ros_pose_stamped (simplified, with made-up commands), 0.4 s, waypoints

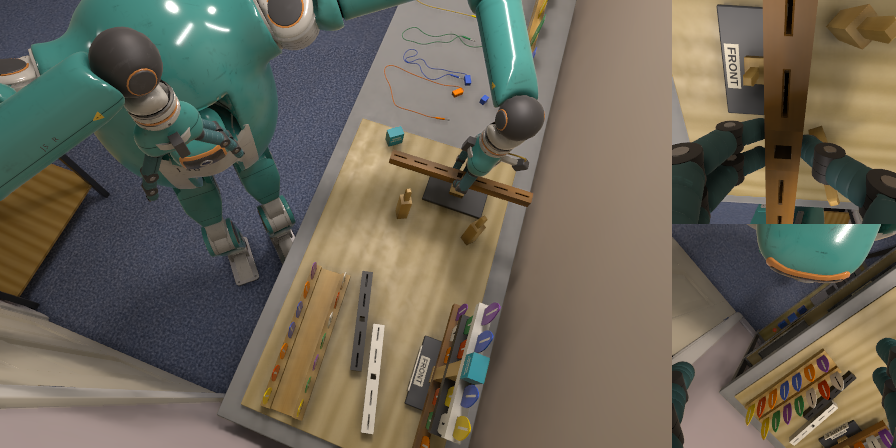R 263 -15 380, 0 0 -100, -19 98 0, 126, tips 0 -75 146, 12 74 147, -12 74 147. L 370 469 165, -13 -10 -99, 70 -71 -2, 18, tips 0 17 145, 12 -18 147, -12 -17 147. Base. Camera 664 57 985, -34 15 -93, 41 91 -1
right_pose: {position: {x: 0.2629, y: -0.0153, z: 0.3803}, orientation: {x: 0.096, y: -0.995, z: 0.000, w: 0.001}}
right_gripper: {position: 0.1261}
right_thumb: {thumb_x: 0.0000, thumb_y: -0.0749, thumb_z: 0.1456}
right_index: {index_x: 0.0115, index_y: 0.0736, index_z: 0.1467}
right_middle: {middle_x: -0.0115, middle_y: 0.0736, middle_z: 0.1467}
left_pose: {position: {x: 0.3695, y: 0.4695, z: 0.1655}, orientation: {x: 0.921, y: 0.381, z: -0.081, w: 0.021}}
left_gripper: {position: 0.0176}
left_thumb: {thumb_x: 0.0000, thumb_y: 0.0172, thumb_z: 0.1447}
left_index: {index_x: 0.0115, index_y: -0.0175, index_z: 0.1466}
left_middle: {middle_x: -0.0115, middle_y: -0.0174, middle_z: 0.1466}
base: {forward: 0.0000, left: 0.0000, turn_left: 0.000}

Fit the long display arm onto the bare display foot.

right_pose: {position: {x: 0.2629, y: -0.0155, z: 0.3804}, orientation: {x: 0.096, y: -0.995, z: 0.000, w: 0.001}}
left_pose: {position: {x: 0.3241, y: 0.5295, z: 0.1074}, orientation: {x: 0.923, y: 0.375, z: -0.083, w: 0.013}}
left_gripper: {position: 0.0029}
left_thumb: {thumb_x: 0.0000, thumb_y: -0.0128, thumb_z: 0.1278}
left_index: {index_x: 0.0115, index_y: 0.0078, index_z: 0.1348}
left_middle: {middle_x: -0.0115, middle_y: 0.0085, middle_z: 0.1346}
base: {forward: -0.0001, left: -0.0001, turn_left: 0.000}
